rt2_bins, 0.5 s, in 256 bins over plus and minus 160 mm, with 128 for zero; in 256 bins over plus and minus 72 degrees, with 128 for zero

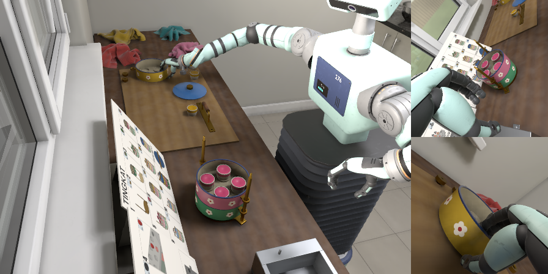R 546 -641 42, 28 -28 -92, 66 -64 40, 30, tips 13 19 104, 18 60 105, 3 62 105. L 316 398 274, 6 -6 -100, -70 71 -8, 38, tips 13 -14 104, 18 -65 105, 4 -65 105. Base. Camera 781 778 796, -24 -74 -62, -96 27 5

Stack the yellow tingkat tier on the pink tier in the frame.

0 128 128 124 128 128 128 207 128 132 128 128 123 128 128 124 129 128 128 128 128 128 128 136 128 128 128 128 128 128 128 128 128 128 128 128
